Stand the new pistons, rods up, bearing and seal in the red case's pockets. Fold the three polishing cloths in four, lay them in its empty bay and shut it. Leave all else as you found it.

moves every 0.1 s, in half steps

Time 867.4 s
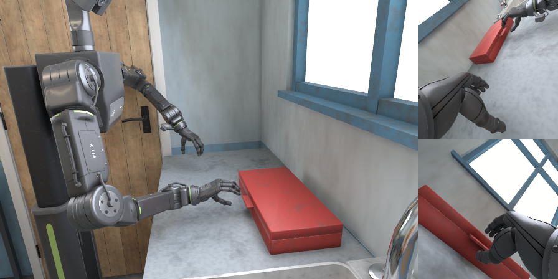C516 R517611460582557507557418506039t513513605i517565605m503565606r490566602l477568592e433578392 L477603552505600497413506549072t513503604i517418605m504418605r490418602l476418589e408519605

R483490491501500512500t500490500i500511500m500510500r500510500l501507500 Lt500507499i500493499m500492500r500492500l500494497
R471482485499500520500t500485500i500515500m500515500r500515500l501510498 Lt500506499
R463476482497500526500t500483499i500515500m500517500r500515500l500511496e486482459
R455472478498500530500t500485498i500513498m500514499r500513500l500511496
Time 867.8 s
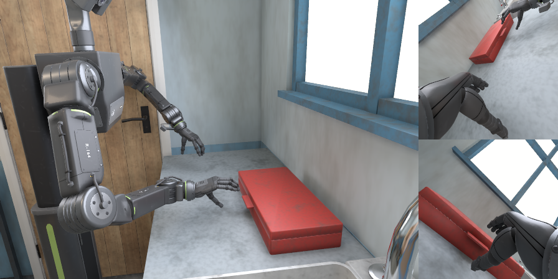C516 R513609458575565507565424506070t512498605i517582606m503581606r490581603l477579590e431577388 L477603552505600497413506549081t512510603i517413605m503411605r490410602l476412586e408519605

R453470476498498532500r500509500
R451468477496496532500
R449468473496494532500t500499500l499503499
R446468471496494532500
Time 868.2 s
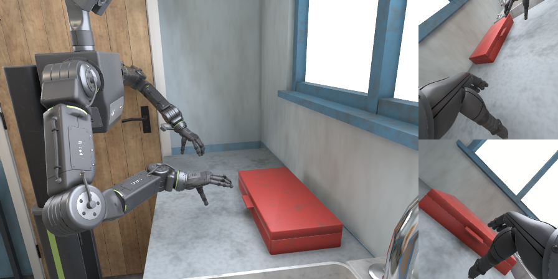C516 R503603453560580507579440509080t512489603i517585605m503589605r490590603l476587586e429572380 L477603552505600497413506549081t512511603i517413605m504411605r490410602l476412586e408519605

R446468471496494530500
R446468471496494530500
R446468471496494530500
R446470471496494530500
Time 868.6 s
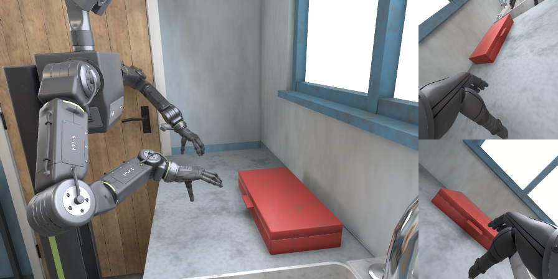C516 R493598448544590507589456514080t512489603i517585605m503589605r490590603l476587586e428565371 L477603552505600497413506549081t512511603i517413605m504411605r490410602l476412586e408519605

R450472473495494528500e510456461
R461478478495494522500
R471484483497496516500
R483490491
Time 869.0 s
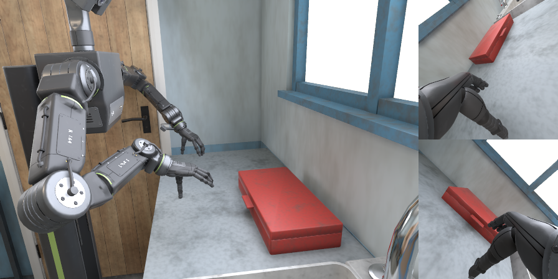C516 R487595445533594506593467517080t512489603i517585605m503589605r490590603l476587586e429559365 L477603552505600497413506549081t512511603i517413605m504411605r490410602l476412586e408519605

hold
R496498498500500502500
hold
hold
